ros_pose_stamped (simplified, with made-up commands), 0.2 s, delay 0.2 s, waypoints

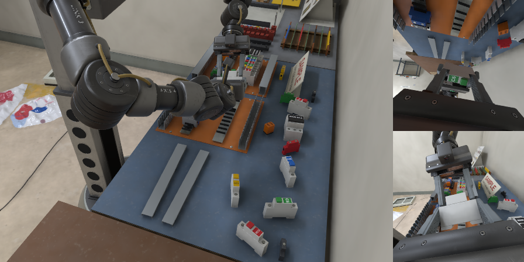R 480 -103 189, 4 96 -29, 99 0 14, 79. L 477 -80 203, 9 -81 -57, 99 1 15, 57. Base. Camera 558 -937 712, -16 73 -66, 98 22 1
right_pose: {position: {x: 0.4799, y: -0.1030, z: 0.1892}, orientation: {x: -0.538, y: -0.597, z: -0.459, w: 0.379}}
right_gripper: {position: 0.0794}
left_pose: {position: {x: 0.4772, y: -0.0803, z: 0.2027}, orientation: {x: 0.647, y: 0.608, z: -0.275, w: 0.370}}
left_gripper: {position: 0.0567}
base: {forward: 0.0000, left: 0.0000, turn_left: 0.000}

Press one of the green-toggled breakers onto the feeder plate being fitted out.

right_pose: {position: {x: 0.4802, y: -0.1032, z: 0.1888}, orientation: {x: -0.534, y: -0.603, z: -0.457, w: 0.378}}
right_gripper: {position: 0.0672}
left_pose: {position: {x: 0.4771, y: -0.0820, z: 0.2015}, orientation: {x: 0.647, y: 0.607, z: -0.274, w: 0.371}}
left_gripper: {position: 0.0317}
